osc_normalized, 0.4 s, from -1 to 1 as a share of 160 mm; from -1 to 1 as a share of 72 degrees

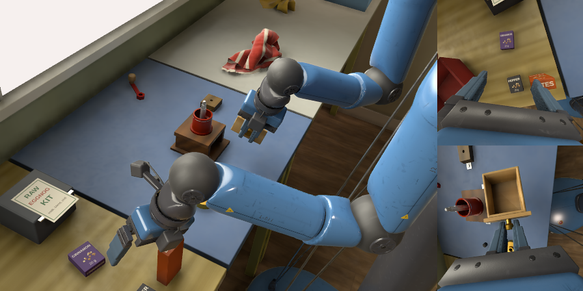R 342 -105 137, 23 -25 -94, -96 10 -26, 16. L 483 290 142, 37 -1 -93, -67 -69 -26, 94. Base. Camera 328 749 813, 7 -76 -65, -97 -19 11

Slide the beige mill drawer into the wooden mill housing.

[-0.127, -0.039, -0.048, -0.104, 0.046, 0.200, 1.00, 0.000, 0.000, 0.000, 0.000, 0.000, 0.000, -1.00, 0.000, 0.000, 0.000]
